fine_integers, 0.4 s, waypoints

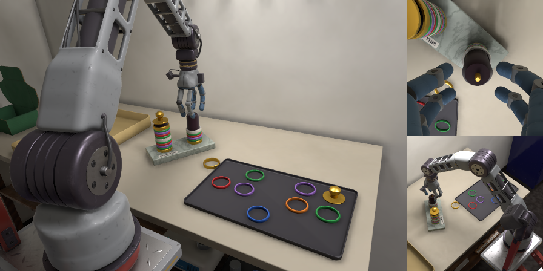R 862 153 152, 0 0 -100, 99 11 0, 54, tips 19 -35 146, 18 35 146, -18 35 146, -18 -35 146. Base. Camera 60 -411 524, 75 49 -44, 52 -85 -7
86152,15267,15217,-20921,-23401,-1,5368,1873,-3484,14643,1842,3484,14633,-1842,3453,14634,-1842,-3515,14629,0,0,0

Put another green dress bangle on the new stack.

83175,6830,17342,-20920,-23380,30,5421,1873,-3470,14646,1842,3560,14637,-1842,3470,14639,-1842,-3555,14633,2,-12,-1
